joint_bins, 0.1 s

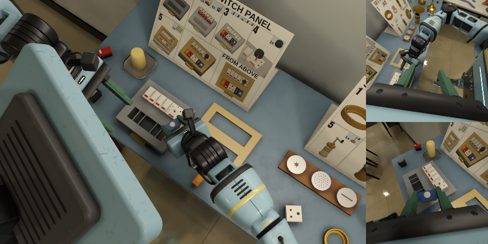R joints 107 43 -94 114 -103 35 4, 498 -26 134, 25 71 -66, 94 -34 -1, 44. L joints 143 41 -80 118 -57 59 -3, 377 14 418, 6 -69 -72, -100 -8 0, 57. Torso joints 405. Base. Camera 247 -248 1082, 27 20 -94, 58 -82 -1

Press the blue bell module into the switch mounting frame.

126 124 129 123 146 130 102 78 128 128 128 128 128 128 128 131 128 128 128 128
